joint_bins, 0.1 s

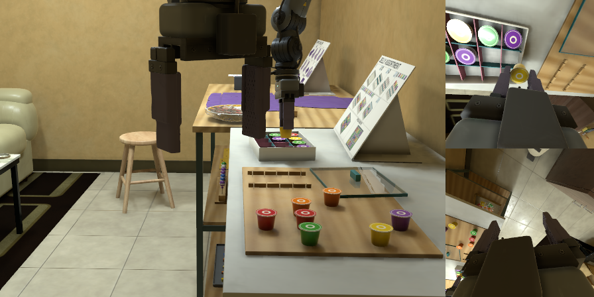R joints 82 25 -107 64 -68 2 131, 577 -213 278, 0 0 -100, 0 -100 0, 94. L joints -30 80 -80 95 30 -7 139, -53 491 100, 16 -10 -98, 83 -52 19, 39. Torso joints 681. Base. Camera 1000 -517 389, -78 58 -24, 60 80 1

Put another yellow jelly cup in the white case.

128 128 128 128 128 128 128 255 127 125 128 122 130 131 129 102 128 128 128 128
